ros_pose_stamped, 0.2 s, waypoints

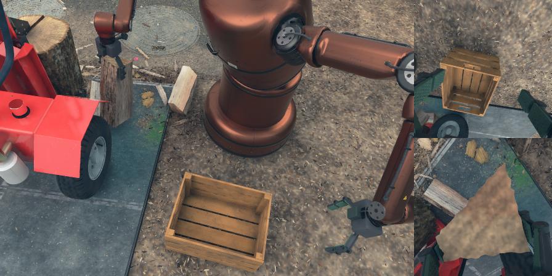R 589 -398 404, 3 -6 -100, -35 94 -7, 102. L 362 707 444, 21 -28 -94, 80 60 0, 138. Camera 945 672 1416, -40 -42 -82, -79 61 7
right_pose: {position: {x: 0.5895, y: -0.3983, z: 0.4038}, orientation: {x: -0.177, y: 0.984, z: -0.033, w: 0.011}}
right_gripper: {position: 0.1019}
left_pose: {position: {x: 0.3620, y: 0.7073, z: 0.4437}, orientation: {x: 0.439, y: 0.880, z: -0.082, w: 0.161}}
left_gripper: {position: 0.1380}

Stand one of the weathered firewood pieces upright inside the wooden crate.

right_pose: {position: {x: 0.5897, y: -0.3964, z: 0.4125}, orientation: {x: -0.176, y: 0.984, z: -0.033, w: 0.019}}
right_gripper: {position: 0.0927}
left_pose: {position: {x: 0.3617, y: 0.7075, z: 0.4434}, orientation: {x: 0.439, y: 0.880, z: -0.082, w: 0.161}}
